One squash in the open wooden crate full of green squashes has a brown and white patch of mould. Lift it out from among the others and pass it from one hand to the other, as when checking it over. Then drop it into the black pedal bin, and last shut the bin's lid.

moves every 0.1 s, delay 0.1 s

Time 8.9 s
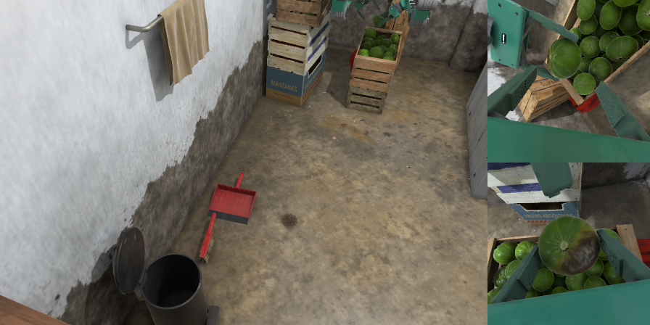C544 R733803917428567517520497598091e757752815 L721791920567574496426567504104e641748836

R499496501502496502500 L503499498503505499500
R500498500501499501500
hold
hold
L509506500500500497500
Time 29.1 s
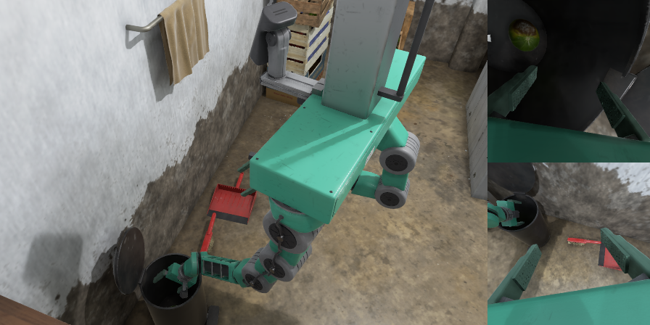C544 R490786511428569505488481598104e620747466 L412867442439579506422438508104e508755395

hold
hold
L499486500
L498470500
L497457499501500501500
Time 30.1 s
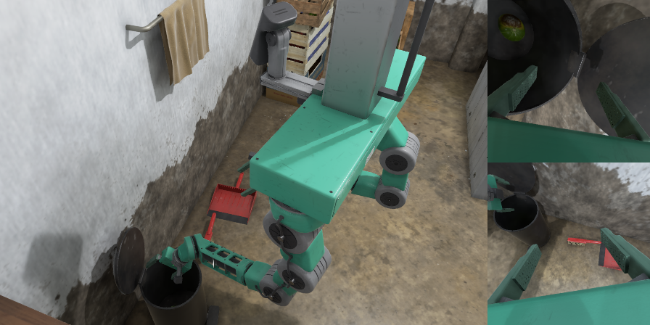C544 R490786511428569505488481598104e620747466 L410835443437577507423437508104e521755386

L492446500
L488446500500499501487
L481448501
L476450502500500501477
L471452503500500502500
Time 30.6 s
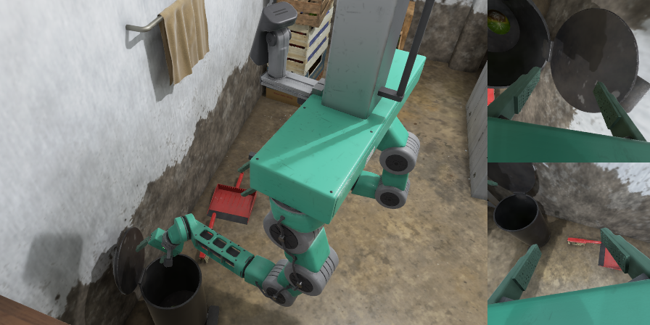C544 R490786511428569505488481598104e620747466 L403807443435576507424435507088e522753384

L469455502500500502487
L474465502
L480474502
L489486500
hold
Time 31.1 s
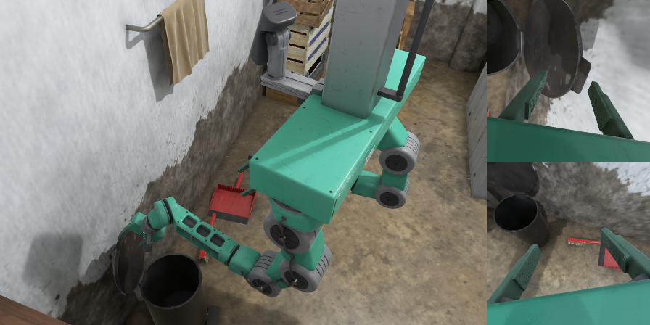C544 R490786511428569505488481598104e620747466 L390788444434575507426433507070e513750390

hold
hold
hold
hold
L494506502
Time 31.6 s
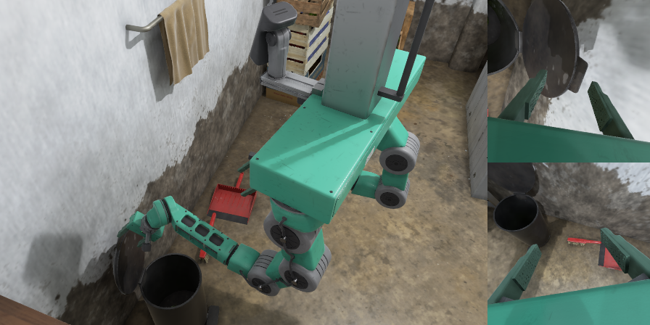C544 R490786511428569505488481598104e620747466 L390787444434575507426433507070e512750390

L487513503
L483517503500501501500
L482516503
L484516503
L488513502499501500496
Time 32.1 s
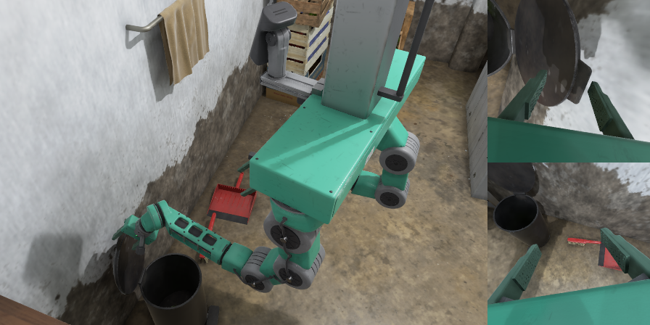C544 R490786511428569505488481598104e620747466 L382794446433574508426433508070e507749393

L504508500
L521502498500500500490
L535502496
L540504495500500500493
L543506495
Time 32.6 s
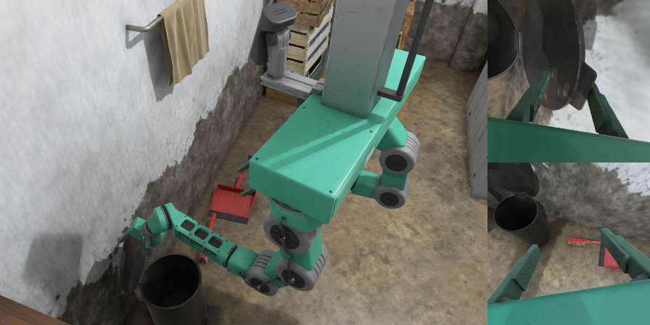C544 R490786511428569505488481598104e620747466 L390797445433574508427433509059e511751391

L545507495500500500496
L545509495
L544512494
L541516495500500501500
L539520496
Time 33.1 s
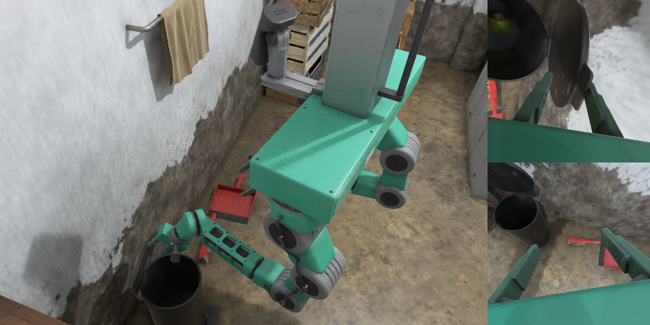C544 R490786511428569505488481598104e620747466 L414801442433573508427432508052e529752379

L537526496500500501500
L534529496500500502500
L531532496
L528534497500500501500
L525536498
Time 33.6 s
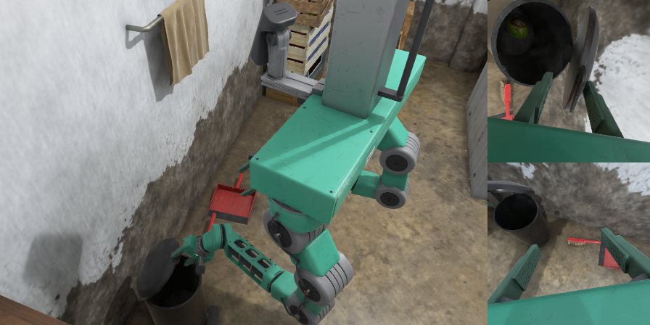C544 R490786511428569505488481598104e620747466 L432816440431572508429430508052e539750368

L523539498500500501500
L519538498
L516536498501501501500
L512534499
L509531499500500501500
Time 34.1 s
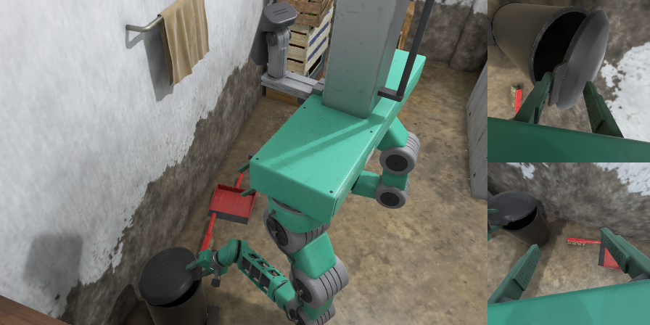C544 R490786511428569505488481598104e620747466 L443836438429570508430429508052e538751364

L506528500
L505525500
L503522500
L502518500
L501510500
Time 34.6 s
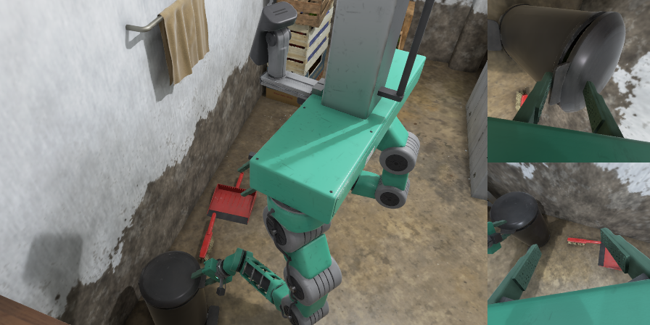C544 R490786511428569505488481598104e620747466 L446850438429569508431428508052e535754367

hold
hold
hold
L500500500500500500531
hold
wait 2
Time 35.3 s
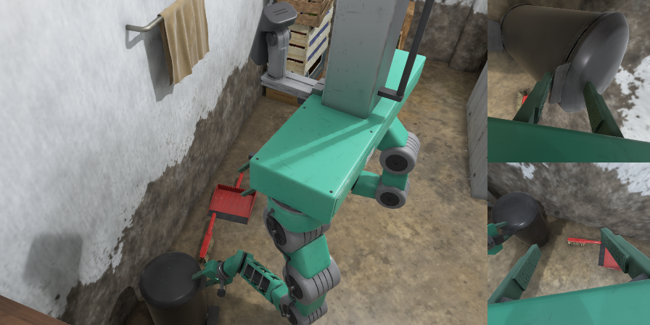C544 R490786511428569505488481598104e620747466 L446852438429570508431428508052e534754368

hold
hold
hold
hold
L505495499500500500513
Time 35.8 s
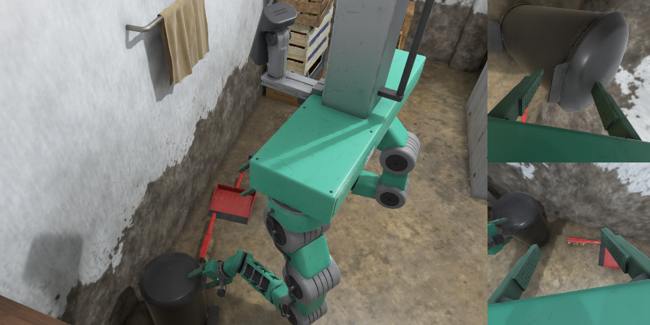C544 R490786511428569505488481598104e620747466 L446852438429570508431428508083e534754368

L514486498
L519474498500500500521
L518462497
L511452499
L503449500
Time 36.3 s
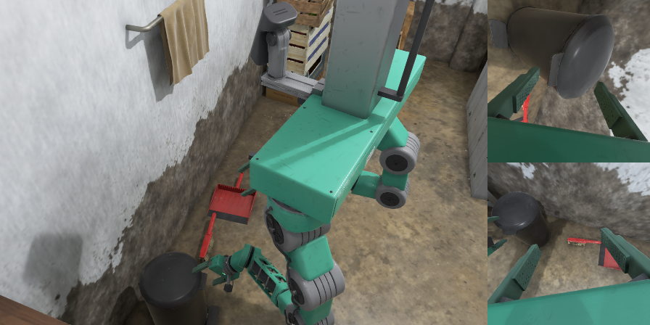C544 R490786511428569505488481598104e620747466 L453839437429570508431428508099e537751359

L498453501
L498463500
L499476500
L499489500
hold
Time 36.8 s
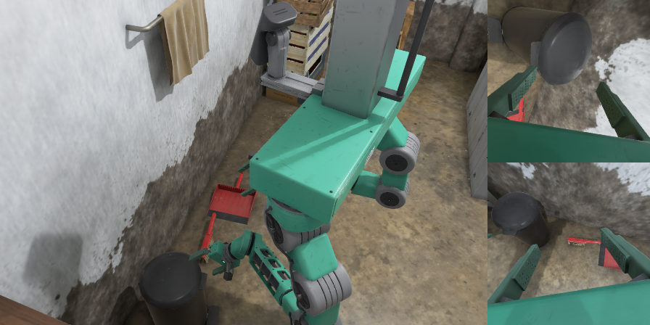C544 R490786511428569505488481598104e620747466 L453820437429570508431428508104e540746352

hold
hold
hold
hold
hold
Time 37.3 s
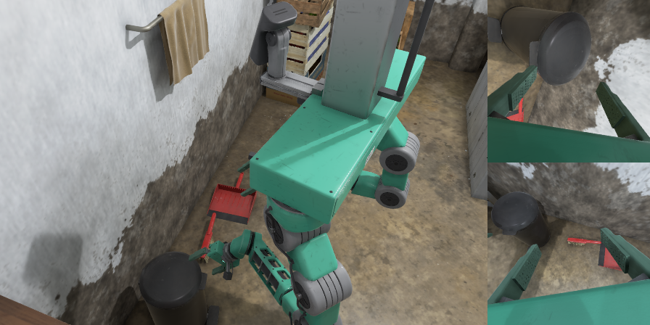C544 R490786511428569505488481598104e620747466 L453819437429570508431428508104e541746353

hold
hold
hold
hold
hold
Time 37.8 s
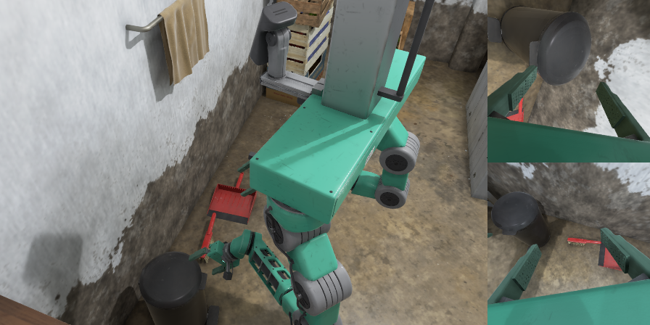C544 R490786511428569505488481598104e620747466 L453819437429569508431428508104e541746353

done
